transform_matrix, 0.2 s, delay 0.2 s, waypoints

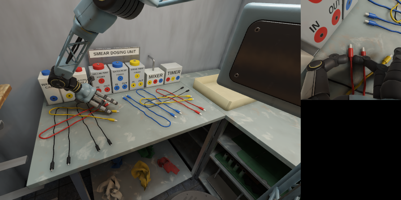R 822 118 809, -1 -61 -79, -97 -19 16, 11, tips 0 -19 157, 30 123 159, 0 15 160, -30 124 157. Camera 119 391 1332, 59 -58 -56, -67 -74 7
matrix: 0.247 -0.969 -0.006 0.822 -0.767 -0.191 -0.612 0.118 0.592 0.156 -0.791 0.809; gripper: 0.011; thumb: 0.000 -0.019 0.157; index: 0.030 0.123 0.159; middle: 0.000 0.015 0.160; ring: -0.030 0.124 0.157

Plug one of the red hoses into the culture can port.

matrix: 0.249 -0.968 -0.010 0.820 -0.760 -0.189 -0.622 0.118 0.601 0.162 -0.783 0.805; gripper: 0.000; index: 0.030 0.124 0.157; middle: 0.000 0.010 0.159; ring: -0.030 0.124 0.158
